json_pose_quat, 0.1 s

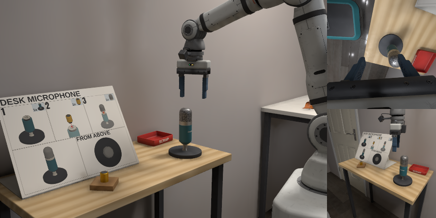R 527 -59 1042, 0 0 -100, 99 14 0, 72. Camera -43 1060 1236, 52 -83 -19, -85 -53 0
{"arm": {"position": [0.527, -0.059, 1.042], "rotation": [0.002, -0.656, -0.754, -0.001], "gripper": 0.072}}

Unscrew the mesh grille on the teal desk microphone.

{"arm": {"position": [0.541, -0.070, 1.038], "rotation": [0.000, -0.794, -0.608, 0.003]}}
